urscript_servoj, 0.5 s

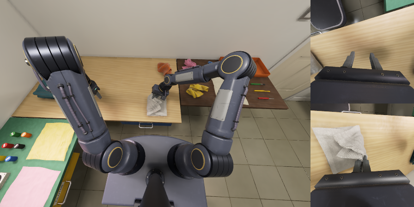R joints -2 54 20 98 -17 29 27, 466 36 882, -1 47 -88, -1 88 47, 5. L joints -11 35 -55 98 17 49 -65, 421 428 941, 0 0 -100, 33 94 0, 46. Torso joints 548. Base. Head 3 60. Camera 40 4 1545, 49 2 -87, 5 -100 0
servoj([-0.0305, 0.9459, 0.3460, 1.7102, -0.2968, 0.5055, 0.4778]) # right
rq_move(244) # right
servoj([-0.1915, 0.6188, -0.9680, 1.7017, 0.2930, 0.8529, -1.1333]) # left
rq_move(148) # left
set_torso([0.548])
set_base([0.000, 0.000, 0.0000])
set_head([0.0512, 1.0524])

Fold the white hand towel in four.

servoj([0.1778, 0.9952, 0.4451, 1.7490, -0.2788, 0.4410, 0.3220]) # right
rq_move(255) # right
set_base([0.000, 0.000, -0.0002])
set_head([0.0542, 1.0516])
